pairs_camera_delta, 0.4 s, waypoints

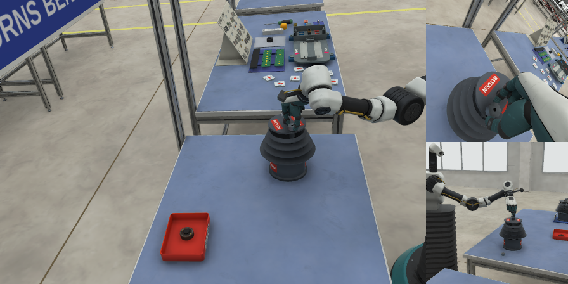R 260 -57 1279, 12 82 55, -40 -47 79, 15, tips 16 26 124, 16 68 126, 7 45 63, -10 43 56, -22 42 51. Base. Camera 923, -12 -82 -56

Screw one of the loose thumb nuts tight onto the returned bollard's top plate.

position x=+0 y=+0 z=+1 rotation rx=-6.3 ry=-42.8 rz=-29.2 grip=+7 thumb thumb_x=-1 thumb_y=-6 thumb_z=+0 index index_x=-1 index_y=+5 index_z=+0 middle middle_x=+0 middle_y=-2 middle_z=+10 ring ring_x=+0 ring_y=-2 ring_z=+7 little little_x=+1 little_y=-2 little_z=+6 | base forward=+0 left=+0 turn_left=+0.0
